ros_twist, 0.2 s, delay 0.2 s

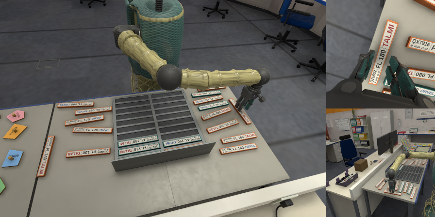R 603 405 53, 0 0 -100, 5 -100 0, 41. Base. Camera 1127 -272 817, -61 20 -77, 25 97 5

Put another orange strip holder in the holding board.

twist: {linear: {x: 0.001, y: 0.000, z: -0.047}, angular: {x: 0.00, y: 0.00, z: 0.00}}
gripper: {position: 0.041}
cmd_vel: {linear: {x: 0.000, y: 0.000}, angular: {z: 0.00}}
